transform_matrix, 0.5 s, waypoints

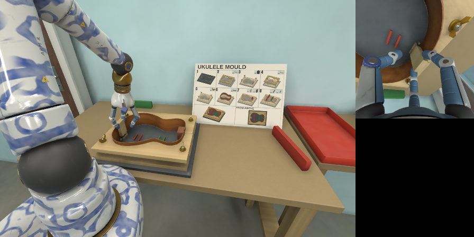R 424 90 94, 0 21 -98, -2 98 21, 47, tips 0 -39 147, 26 12 150, -26 12 150. Base. Camera -117 -280 463, 84 20 -51, 21 -98 -4
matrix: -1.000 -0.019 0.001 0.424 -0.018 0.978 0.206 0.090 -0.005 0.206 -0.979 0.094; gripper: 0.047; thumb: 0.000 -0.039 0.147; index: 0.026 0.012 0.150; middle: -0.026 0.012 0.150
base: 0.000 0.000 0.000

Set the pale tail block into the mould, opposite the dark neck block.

matrix: -1.000 -0.015 0.000 0.424 -0.015 0.977 0.213 0.091 -0.003 0.213 -0.977 0.091; gripper: 0.033; thumb: 0.000 -0.039 0.146; index: 0.016 0.010 0.148; middle: -0.015 0.010 0.148
